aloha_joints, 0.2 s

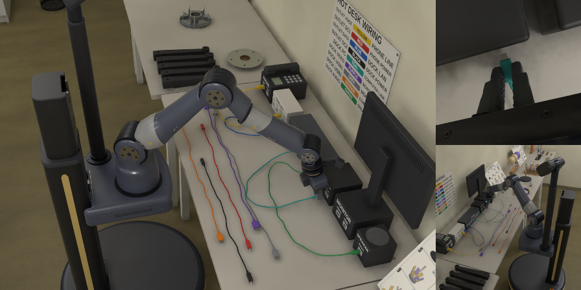R joints 25 52 65 9 48 -30, 627 -231 40, 28 0 -96, 0 -100 0, 12. Torso joints 383. Base. Camera -38 -1305 1280, 21 73 -65, 96 -26 2
[0.430, 0.911, 1.135, 0.156, 0.841, -0.523, 0.11, 0.383, 0.000, 0.000, 0.000]

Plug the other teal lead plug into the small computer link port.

[0.427, 0.914, 1.126, 0.156, 0.844, -0.520, 0.00, 0.383, 0.000, 0.000, 0.000]
